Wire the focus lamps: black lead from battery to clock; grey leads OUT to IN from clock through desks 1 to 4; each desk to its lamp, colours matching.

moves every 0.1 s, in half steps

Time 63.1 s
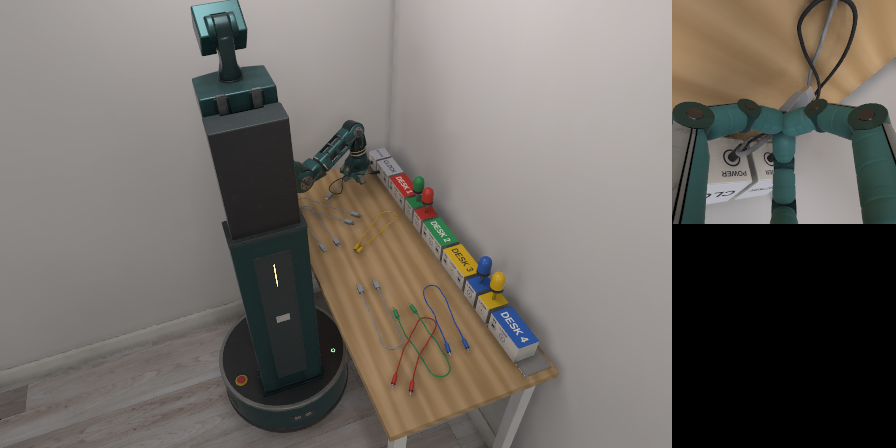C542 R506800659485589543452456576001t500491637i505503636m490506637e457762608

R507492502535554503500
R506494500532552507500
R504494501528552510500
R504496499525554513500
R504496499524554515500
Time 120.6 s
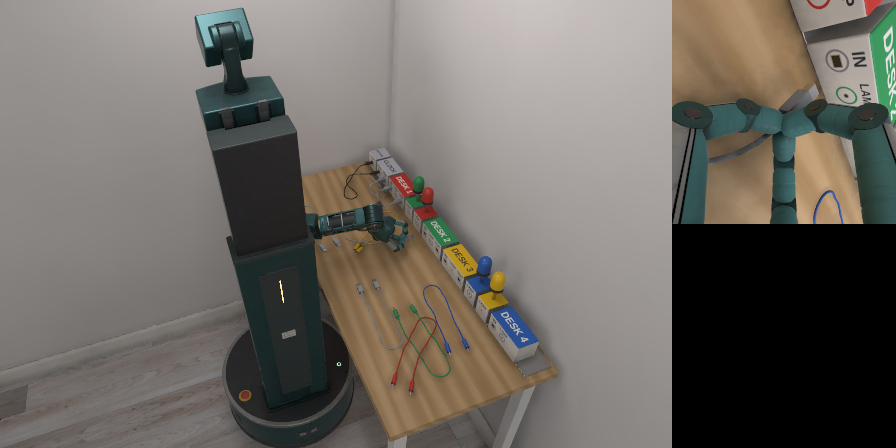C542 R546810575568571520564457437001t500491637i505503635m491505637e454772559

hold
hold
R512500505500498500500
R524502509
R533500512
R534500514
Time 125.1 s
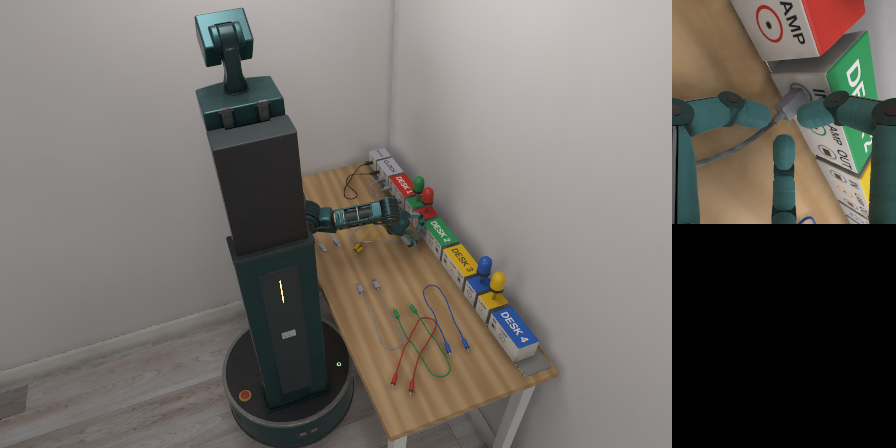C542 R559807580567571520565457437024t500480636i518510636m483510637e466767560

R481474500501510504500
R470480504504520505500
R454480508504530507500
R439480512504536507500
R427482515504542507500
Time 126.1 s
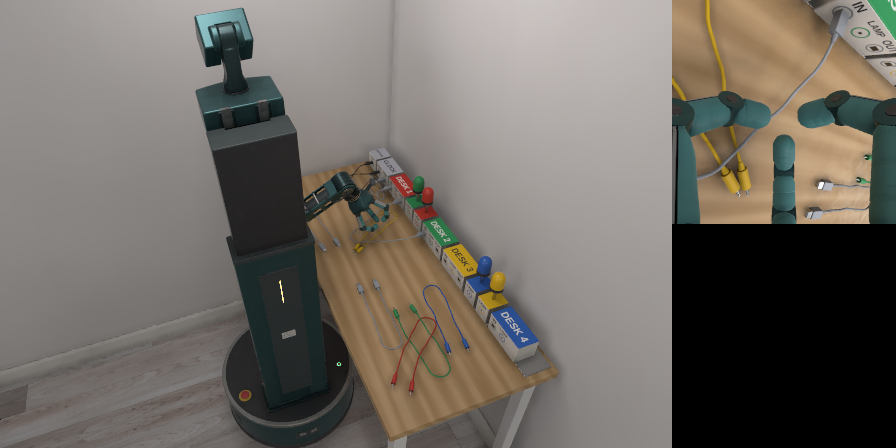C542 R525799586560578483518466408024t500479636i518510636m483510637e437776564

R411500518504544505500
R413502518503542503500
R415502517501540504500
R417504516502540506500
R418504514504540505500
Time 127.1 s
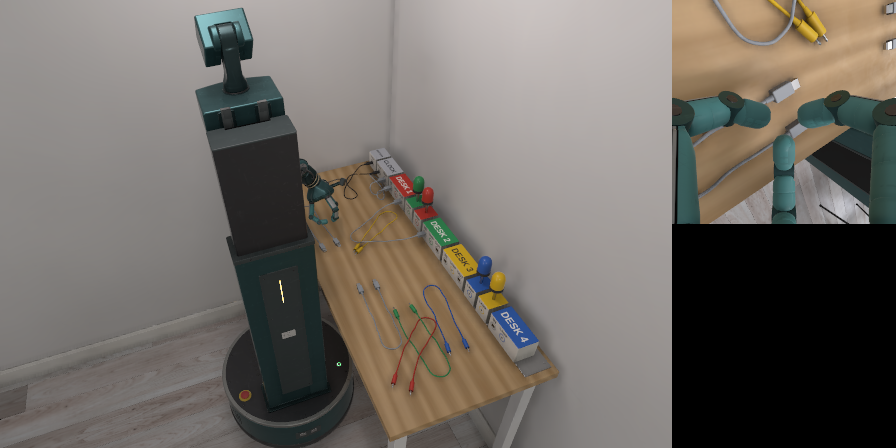C542 R483801592533582453453471417024t500479636i518510636m483510637e422776555

R465510501502530499500
R477508499502524499500
R489506499
R496502499500504500500
hold
hold
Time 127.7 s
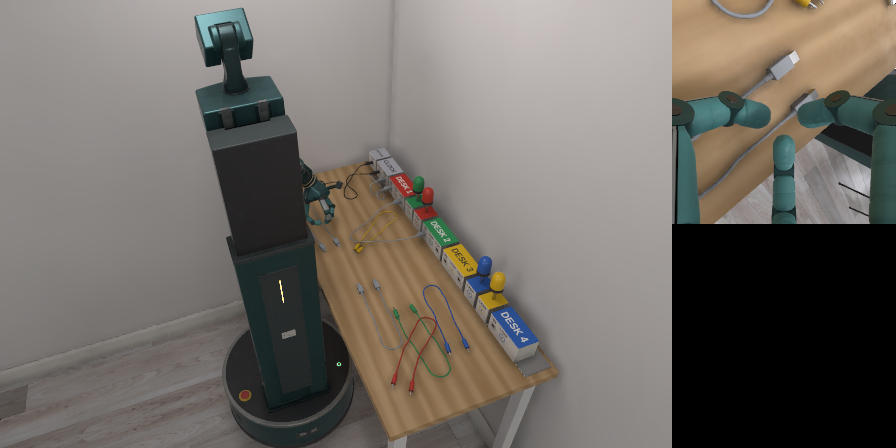C542 R478803592527582449442472424024t500479636i518510636m483510637e423776555

R512508492498500501500
R524518482496502499500
R530530476492504496500
R532538475489504493500
R527544479490502495500
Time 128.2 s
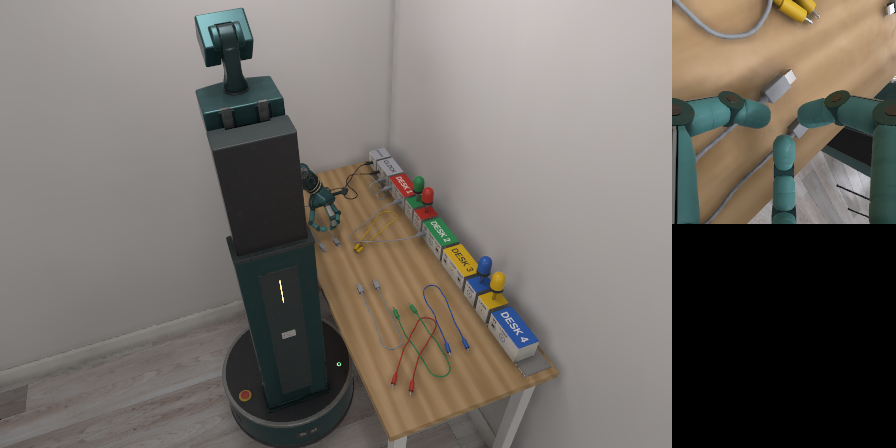C542 R484808587527579444439469427024t500479636i518510636m483510637e422776554

R518544486
R510536491
R505526496
R502516499
R500512500
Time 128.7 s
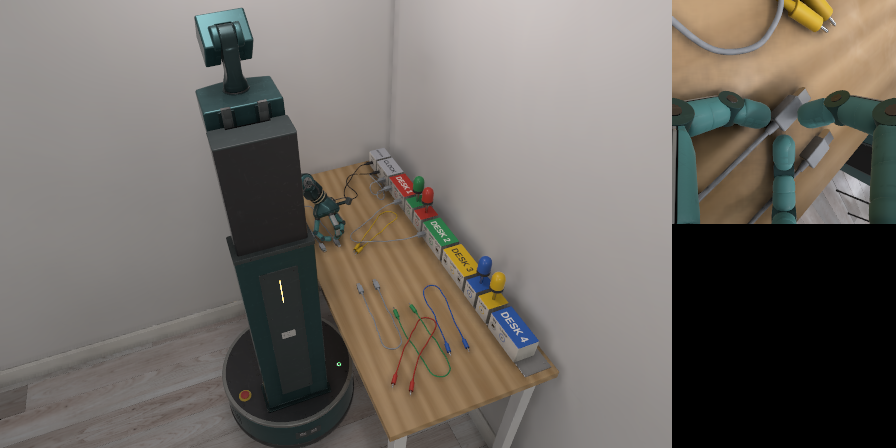C542 R487817585528577443439468428024t500479636i518510636m483510637e420776553

hold
hold
Rt500506500i496498500m504498500
hold
Ri496498500
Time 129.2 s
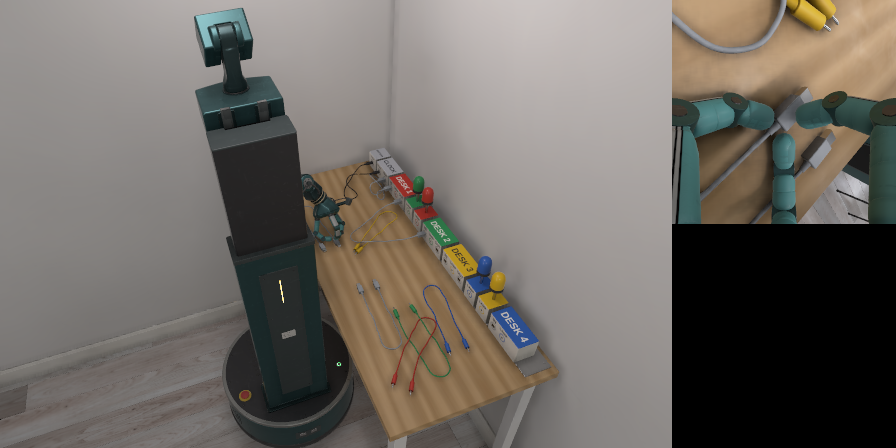C542 R487817585528577443439468427018t500484636i516509637m485508636e420776553

Rt500504500i496497500m504498500
Rt500504500i496497500m504498501
Ri496497500
Rt500504500i496497500m504498500
Rt500502500i496497500m502499500
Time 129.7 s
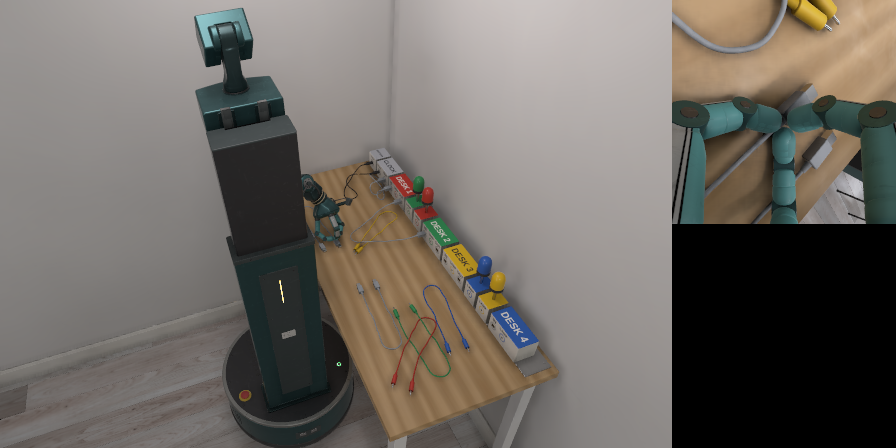C542 R487817585528577443439468427007t500489636i510506637m490506637e420776553

Rt500499500i499500500m501500500
Rt500508494i489494491m511494491
Rt500516487i480489480m521488480
Rt500521480i475486472m527485469
Rt500519484i480488479m524486474
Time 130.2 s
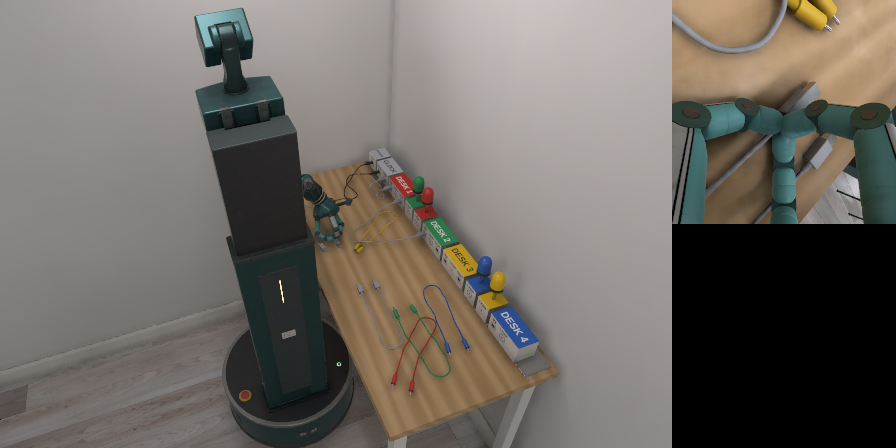C542 R487817585528577443439468427001t500490636i505503633m491505636e420776553

Rt500521482i478488477m526485471
R499498498
R499494498i478487476m527485470
R498486501t500520482i479488477m526485472
R494478506t500518486i482490483m522487478
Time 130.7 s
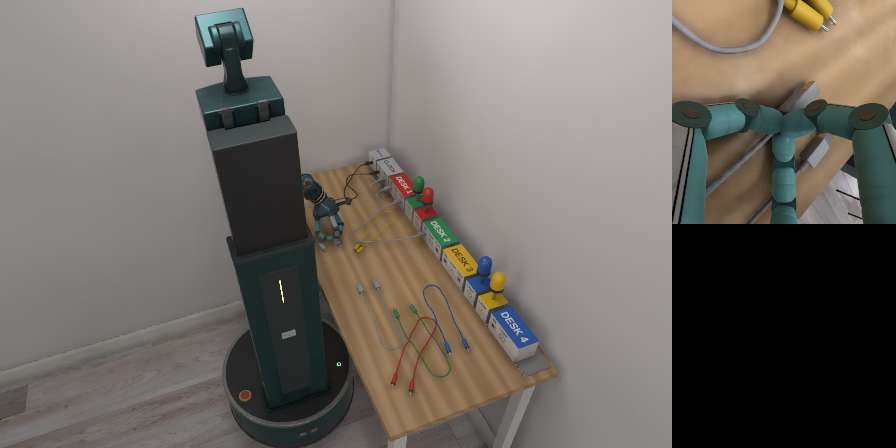C542 R487816585528577443439468427001t500490636i505503634m491505637e420776553

R489470512t500516488i484491485m521488480
R482466516t500516487
R479464519t500517487i483490484
R481468519
R485476513500502500500
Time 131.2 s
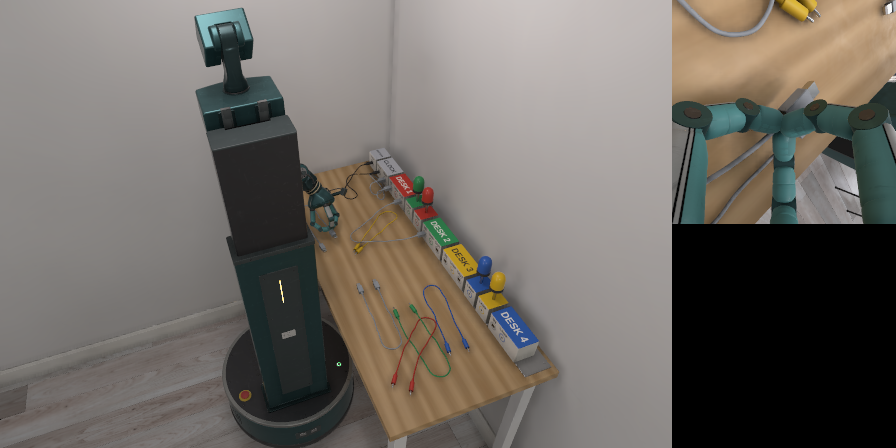C542 R483808589528577443439468427000t500490637i505503634m491505637e423776555

hold
Rt500517486i483490483m522487478
R500500500
hold
R506498504500494500500
R512496511501486502500
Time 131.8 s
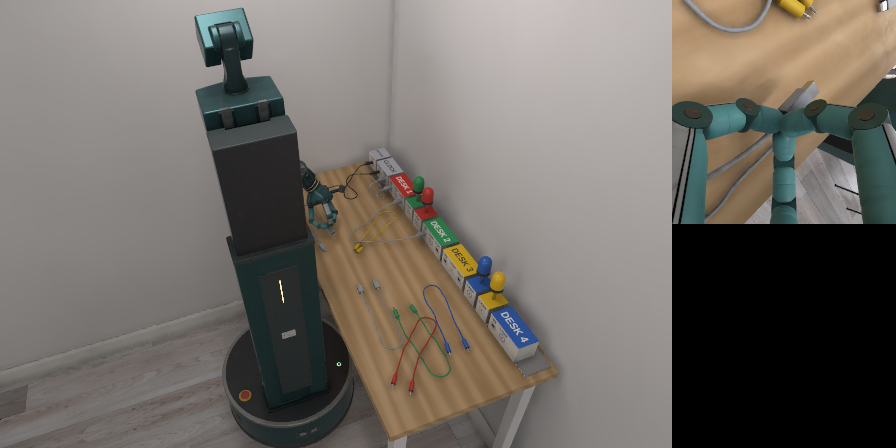C542 R482806590528577443440468427000t500490637i505503635m491505638e423776556

R524494522501474502500
R538494532501464502500
R552496542501456502500
R563498551503450503500t500518485i482489482m523487477
R567500556505446503500
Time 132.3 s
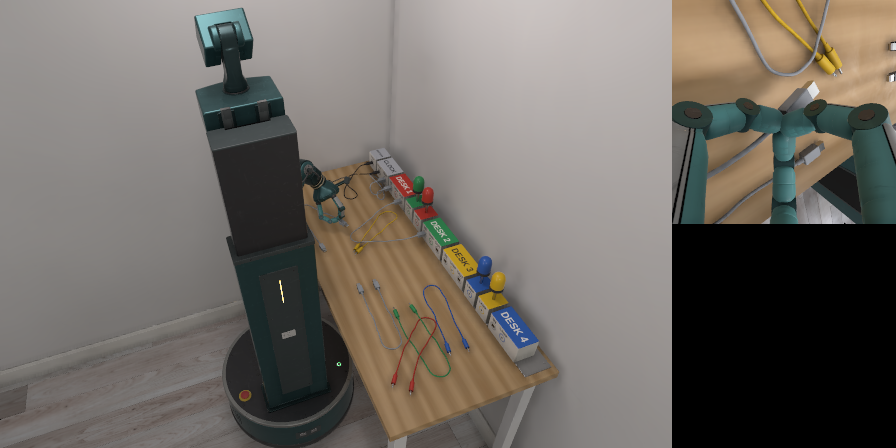C542 R493805599543578456467468411000t500490637i505503635m491505638e425777560

R566500554504446501500t500520483i480488478m525486473
R555500547504448499500t500522481i478487475m527484470
R544500538503452497500t500523479i477487473m528484468
R533500529501460497500t500522481i478487475m527485470
R521498520501470497500t500519485i481489481m524486476
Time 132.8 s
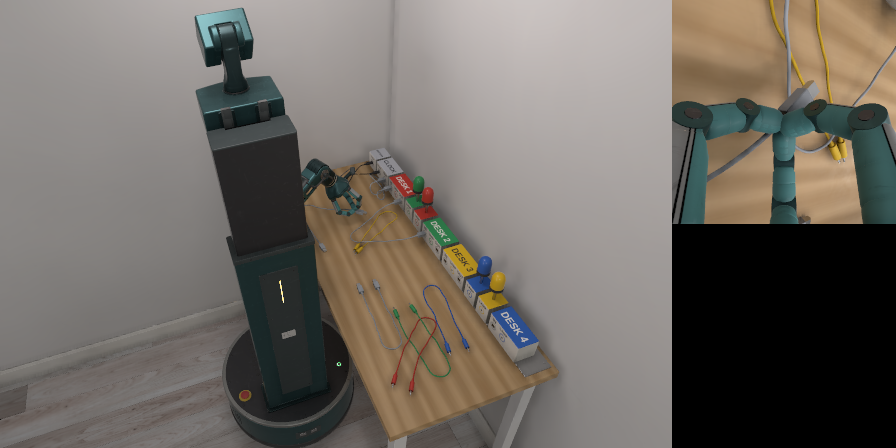C542 R507805612558579480508470405000t500490637i505503635m491505638e429776564

R513498513500480500500t500517486i483490483m522487478
hold
R500500500500498500500t500518485i482490482
hold
hold
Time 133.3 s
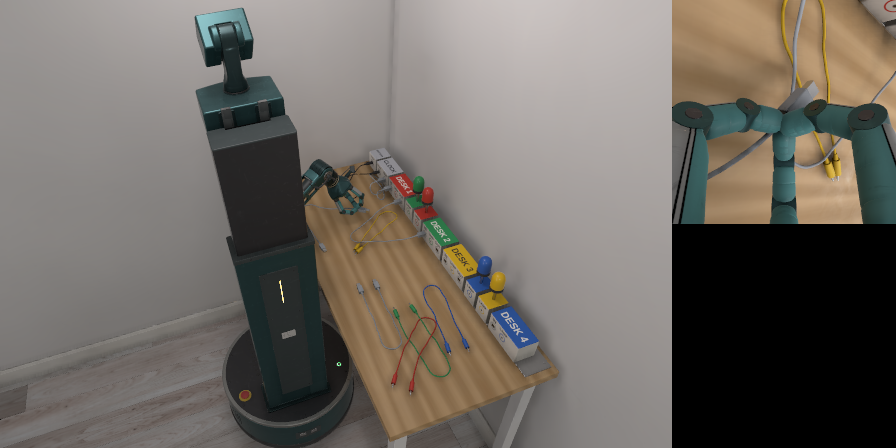C542 R508805613560579486517470406000t500490638i505503635m491505638e430776564

R500500500
B497500500
B489500500
B477500500
B464500501
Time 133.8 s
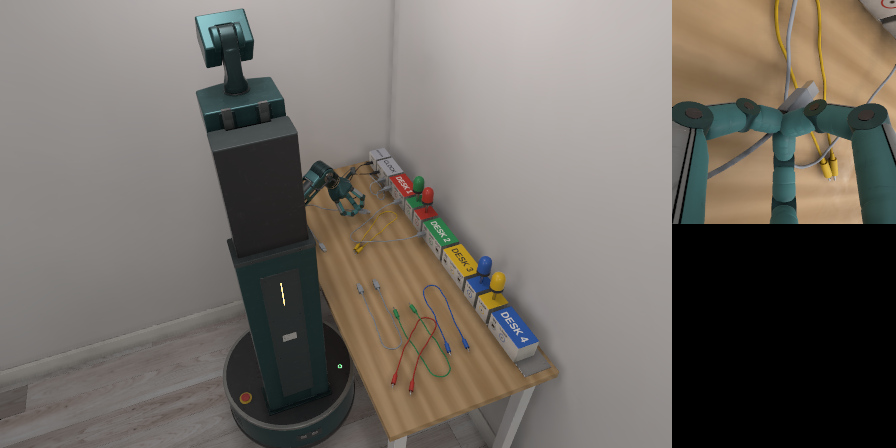C542 R510805610560579485516470406000t500490638i505503635m491505638e431776560

B452500501
B444500501
B438500501
B434500501
B432500501
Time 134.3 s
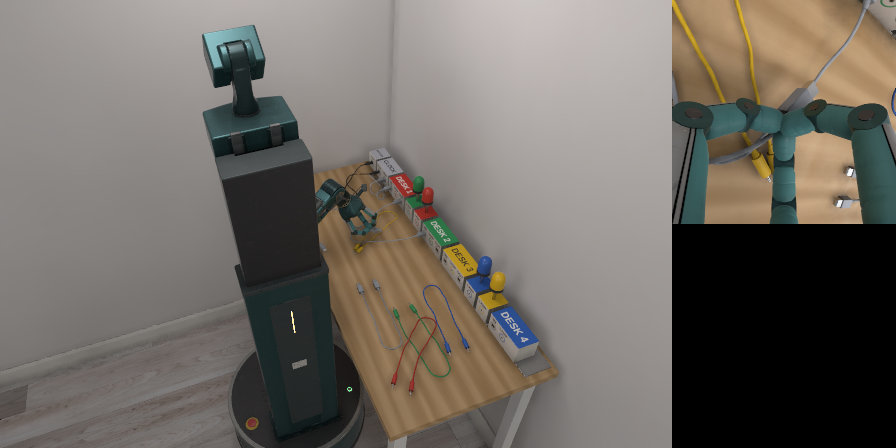C542 R518805585560579486517470406000t500490638i505503635m491505638e441776533

B434500501
B438500501
B445500501
B453500501
B464500501
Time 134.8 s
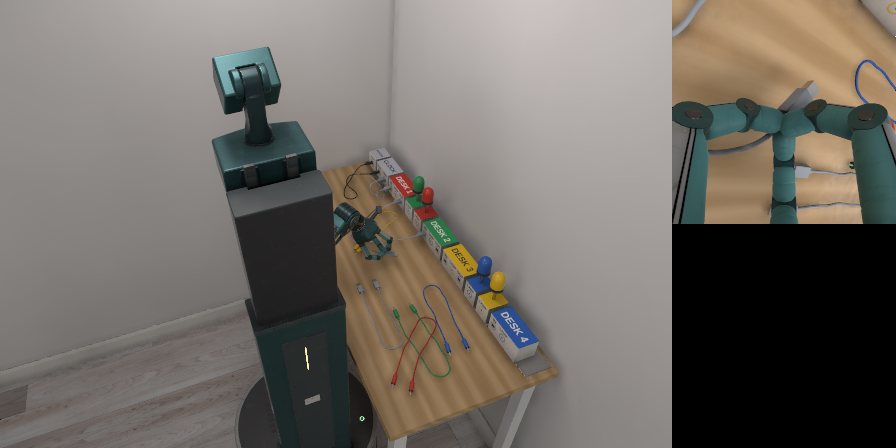C542 R530805553560579486517471406000t500490638i505503635m491505638e452776504

B476500500
B489500500
hold
hold
hold
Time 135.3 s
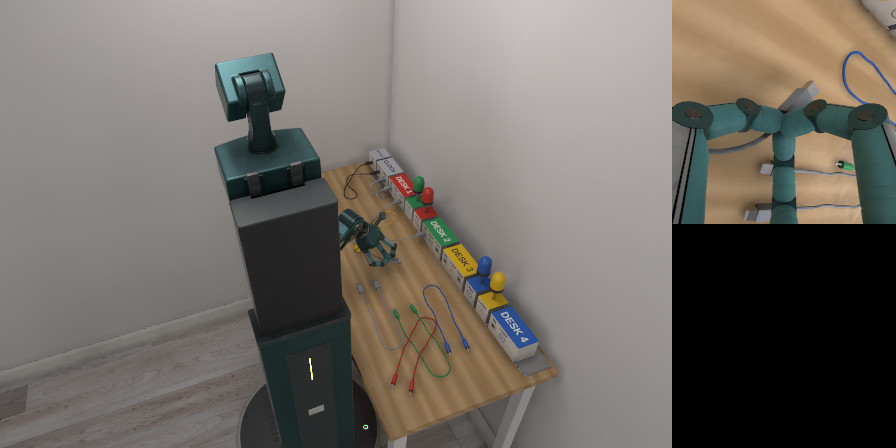C542 R532805548560579486517470406000t500490638i505503635m491505638e454776498

hold
hold
R505498503500494500500
R509498510502486499500
R513496515503476497500
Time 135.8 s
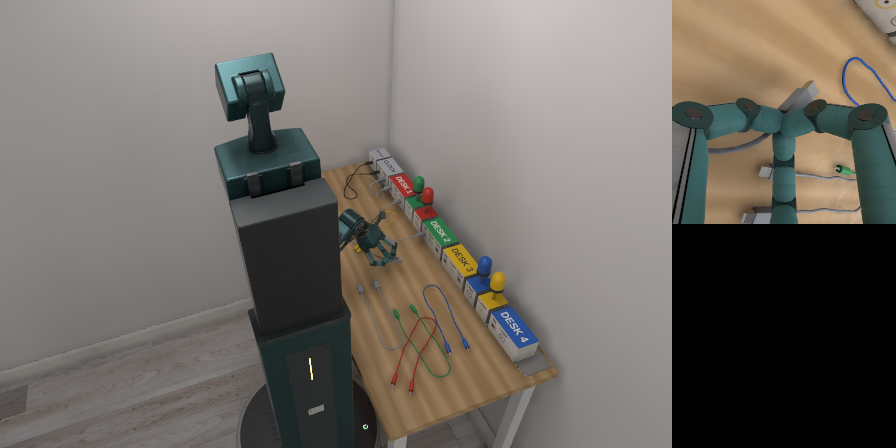C542 R533805548560579488520470407000t500490638i505503635m491505638e454776498

R519494513503470497500
R527492512503464495500
R537494509500460494500
R549502507498460492500
R558514504493462492500
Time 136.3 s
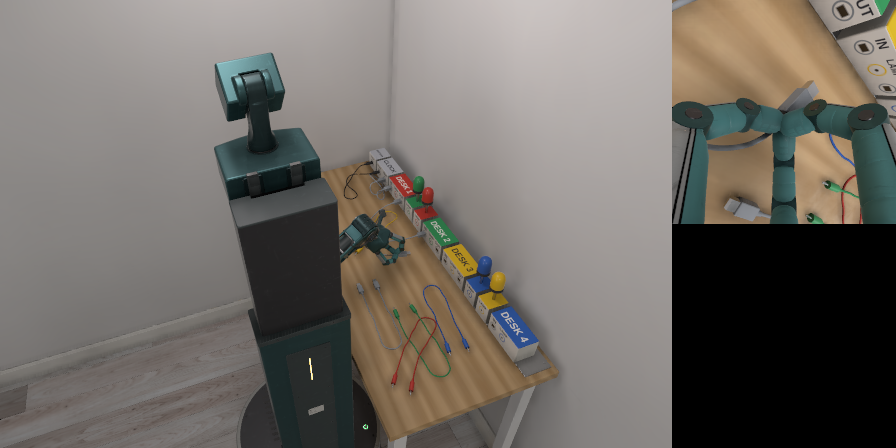C542 R541804552564576510548470418000t500490638i505503635m491505638e459776500

R560526504493468492500
R554530506496476493500
R542522507496482495500
R529510505499486496500t500519484i481489481m523486476
R516504503t500518485i482490482m522487477
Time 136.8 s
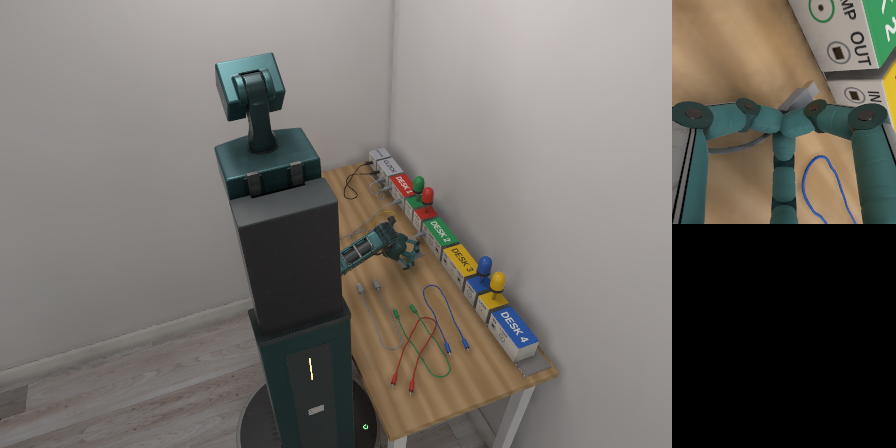C542 R554809554565573521563464431000t500490638i505503635m491505638e468774503

hold
R500500500499500498500
R500498500
hold
hold
hold
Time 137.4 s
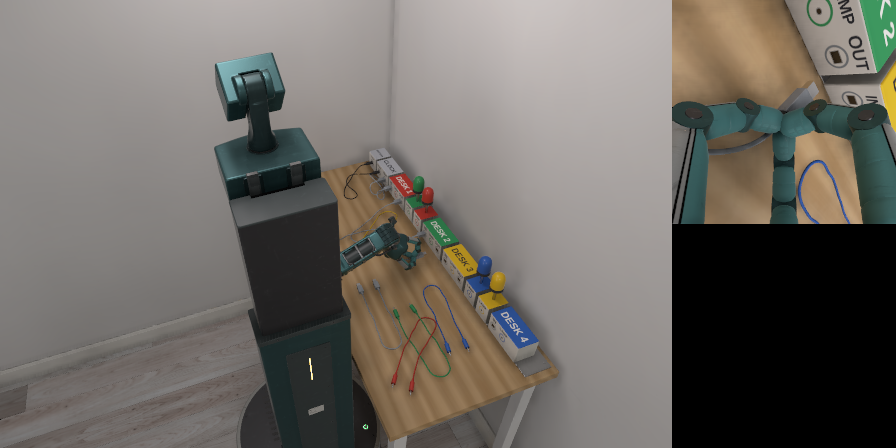C542 R555809554566572521563463432000t500490638i505503635m491505638e469774503

R510500505505500503500
R522500510508500504500
R533500512508500504500
R534500514
R532500513
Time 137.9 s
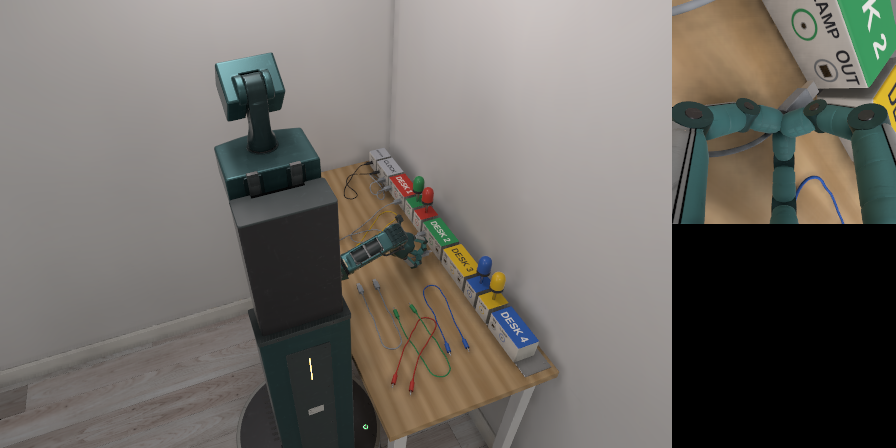C542 R560810556564573525564468430000t500490638i505503635m491505638e475772505

R524500509
R516500505
R514498504
R512500505
R512500505
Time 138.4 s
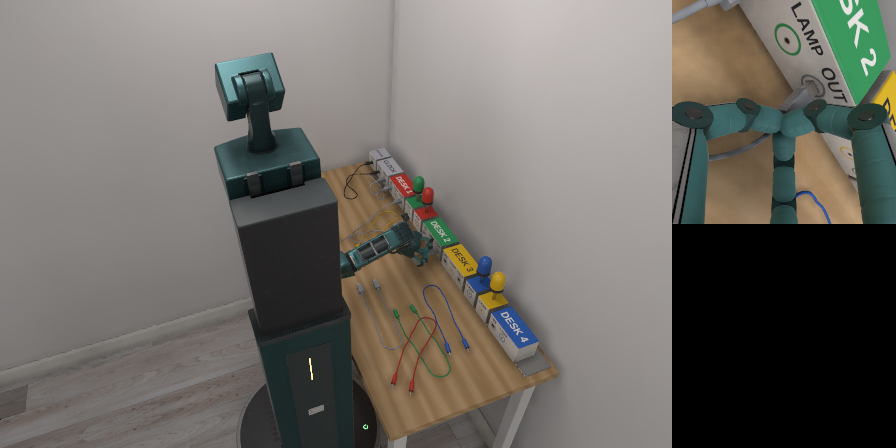C542 R565810558564573525564468430000t500490638i505503635m491505638e479771506

Rt500519484i481489480m523486476
Rt500521482i479488477m526485472
Rt500522480i477487474m527484469
Rt500523479i476486472m528484467
R508498504
R512496505
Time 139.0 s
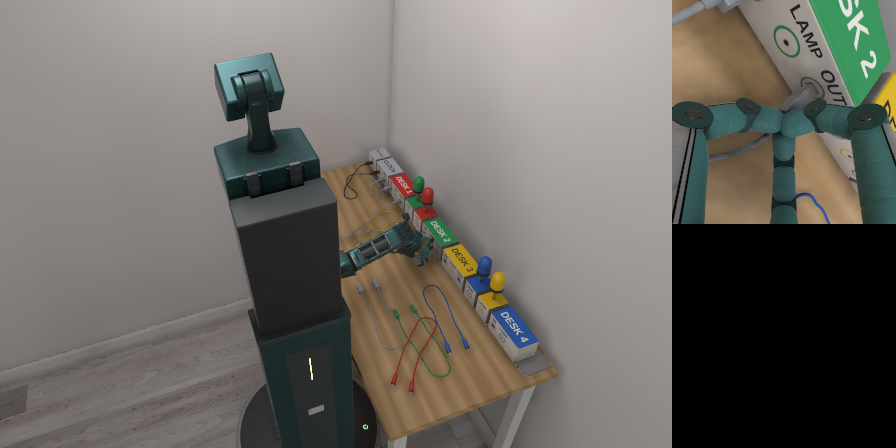C542 R565810558564573525564468430000t500490638i505503635m491505638e480770507

R519494506
R523496507
R528492510
R533490510501500497500
R533490512
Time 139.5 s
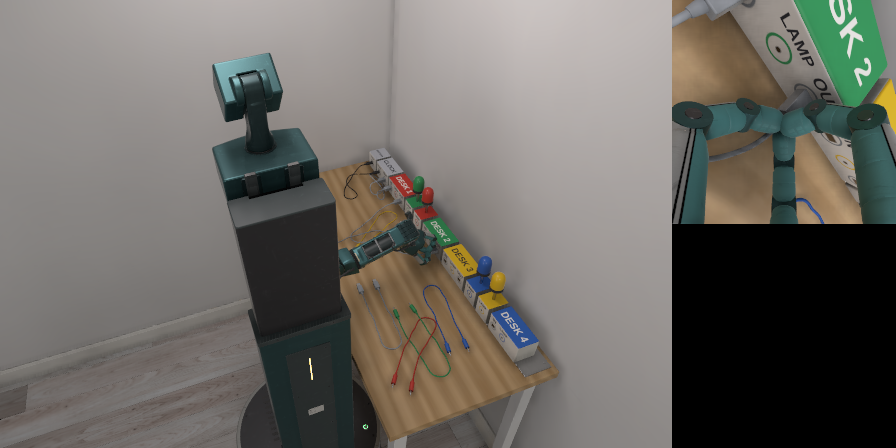C542 R567809559562574524565469431000t500490637i505503635m491505638e483769508

hold
hold
R524492509
R514494506
R507498502
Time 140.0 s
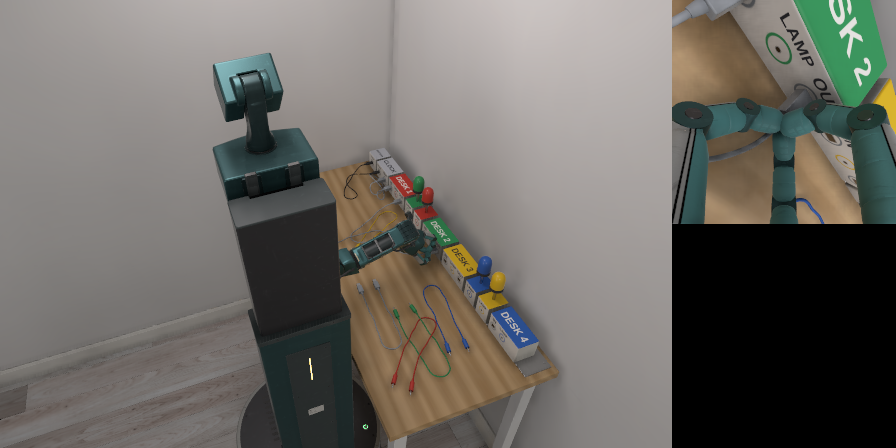C542 R567809559563574524565468431000t500490637i505503635m491505638e483769508

R502500499
R500502500
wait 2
Rt500521482i479488477m526485472
Rt500518485i482490482m523487477
Rt500516487i484491484m521488480
Rt500508492i493496492m512493488
Rt500498497i504502499m500500496
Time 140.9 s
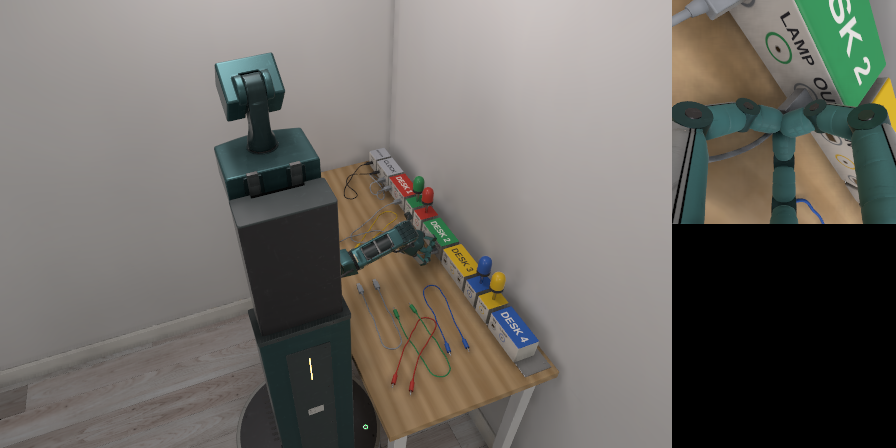C542 R567810559564573525564468430000t500490637i505503635m491505638e481770507

R500500500t500495499i508505501m496502498
Rt500494500m495503499
hold
Rt500499500m498501501
hold
R500498500t500495500i505503500m496502500
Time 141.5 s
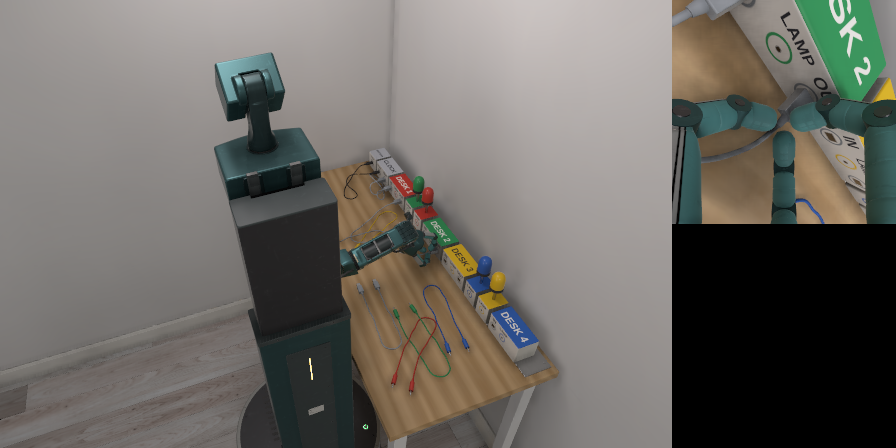C542 R567810559564573525564468430014t500485636i513507636m487508636e481770507

R497494499
R495484497m496502500
R492474496
R489472499502494499500
R487478504503480497500
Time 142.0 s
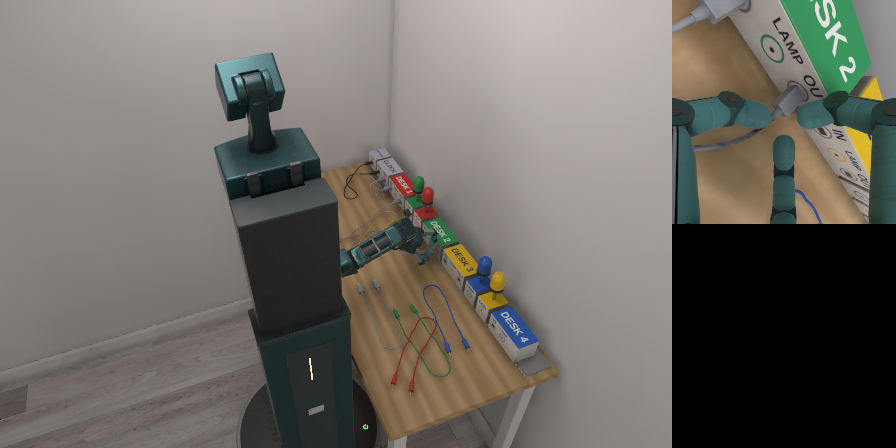C542 R566805559563573526565468431024t500480636i517510636m483510636e481770507

R483482512504466494500
R475482519504456492500
R468480525505450490500
R464478531505444488500
R461480536504442486500
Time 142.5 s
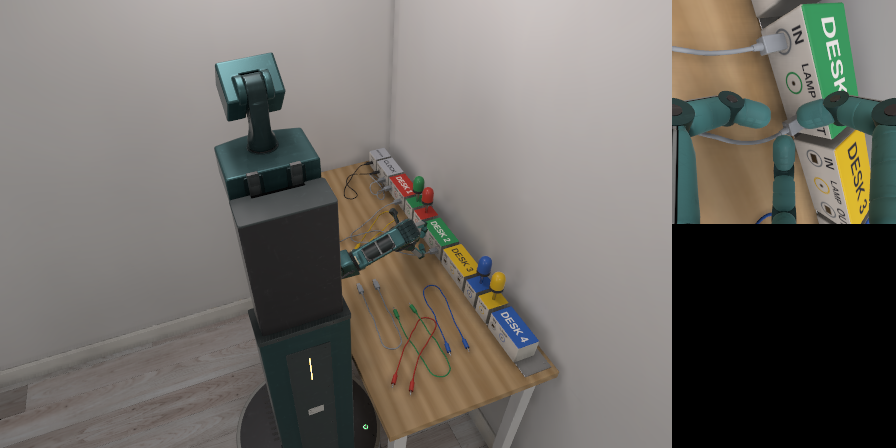C542 R558800565553567552584464460024t500479636i517510636m483510636e482770506

R460484538505442484500
R456488539505442484500
R455492542505442482500
R455496542506444481500
R454500540506444481500
